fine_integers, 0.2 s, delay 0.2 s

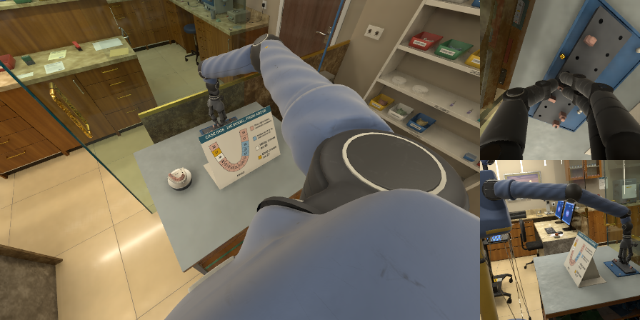R 880 -628 922, -6 1 -100, -97 -22 5, 4, tips 0 -15 177, 15 9 177, -15 15 179. Base. Head -45 52. Camera 112 -63 1733, 43 -43 -79, -71 -71 0
88012,-62760,92204,24335,-19455,-835,421,0,-1488,17658,1517,867,17717,-1517,1499,17871,0,0,0,-7866,9064

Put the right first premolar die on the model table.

88033,-62734,92400,24336,-19455,-835,0,0,-1043,17503,1517,813,17707,-1517,799,17671,-2,0,1,-7860,9061
